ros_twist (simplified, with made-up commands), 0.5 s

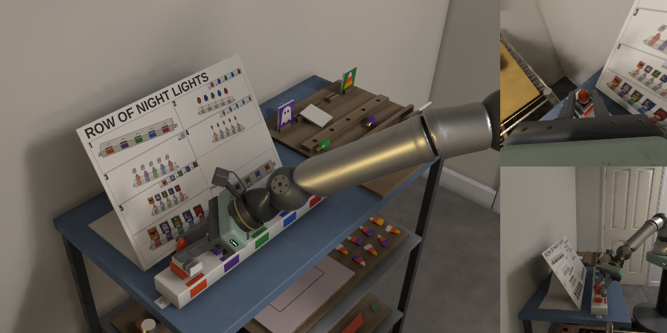R 834 347 958, 77 31 -56, 38 -92 0, 30. Base. Camera 493 1015 1703, 24 -76 -61, -95 -30 0

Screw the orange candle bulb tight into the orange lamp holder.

twist: {linear: {x: 0.003, y: 0.000, z: 0.003}, angular: {x: 0.01, y: 0.00, z: 1.07}}
gripper: {position: 0.030}
cmd_vel: {linear: {x: 0.000, y: 0.000}, angular: {z: 0.000}}
